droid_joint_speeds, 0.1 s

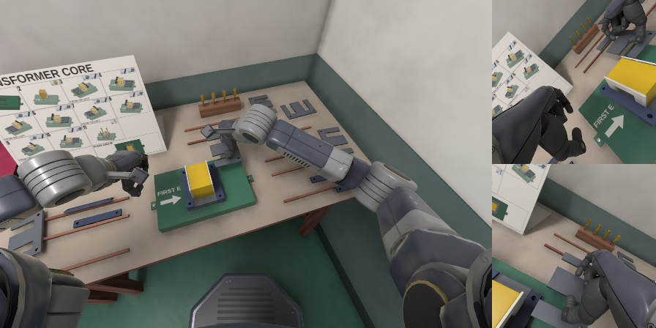R joints 15 57 -73 88 35 -67 51, 527 70 75, -4 22 -97, 95 31 3, 23, tips 17 20 108, 17 72 109, 6 45 63, -10 42 56, -22 42 51. L joints 89 88 -102 133 50 -58 55, 382 271 113, 0 0 -100, -100 0 0, 17, tips 17 -25 106, 17 -70 108, 6 -43 74, -10 -41 66, -22 -39 59. Torso joints 522. Base. Head 0 55. Camera 106 1 592, 57 0 -82, 0 -100 0

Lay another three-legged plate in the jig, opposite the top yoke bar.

[0.39, -0.25, -0.28, 0.77, -0.18, -0.31, 0.30, 0.91, 0.000, 0.000, 0.000, 0.000, 0.000, 0.000, 0.000, 0.000, 0.000, 0.000, 0.000, 0.000, 0.000, 0.000, 0.000, 0.00, 0.05, 0.07, 0.01, 0.10, -0.01, -0.01, 0.83, 0.000, 0.000, 0.000, 0.000, 0.000, 0.000, 0.000, 0.000, 0.000, 0.000, 0.000, 0.000, 0.000, 0.000, 0.000, -0.019, 0.000, 0.000, 0.00, 0.00, 0.00]
